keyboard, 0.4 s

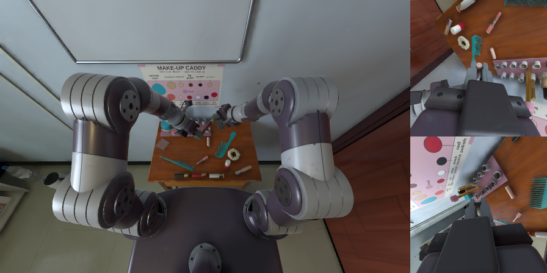R 51 577 479, -54 71 45, 60 70 -38, 13. L -31 580 378, 49 87 7, -74 38 55, 14. Base. Head 0 57. Camera 1543, 0 84 54, 100 0 0

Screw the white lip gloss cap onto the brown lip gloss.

R> a7 r1 s8 x13 L> x14
